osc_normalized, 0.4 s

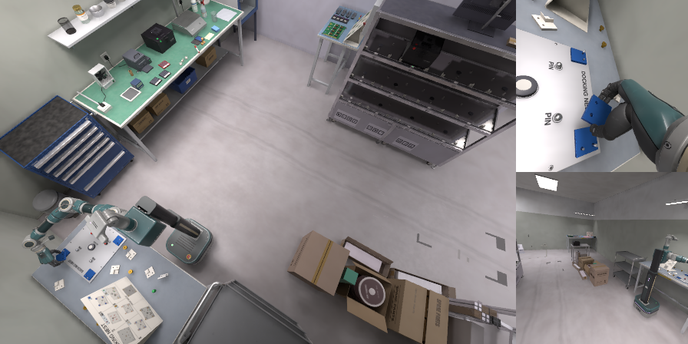R 526 -472 952, 1 -1 -100, 54 84 0, 53, tips 15 13 124, 23 81 125, 6 81 125, -10 43 56, -22 42 51. Base. Camera -134 765 2585, -36 -21 -91, -52 85 1

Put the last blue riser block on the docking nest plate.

[-0.260, 0.073, 0.001, 0.012, 0.000, 0.626, 0.20, 0.000, 0.000, 0.000, 0.000, 0.000, 0.000, 0.000, 0.000, 0.000, 0.000, 0.000, 0.000, 0.000, 0.000, 0.000, 0.000, 0.000, 0.000]
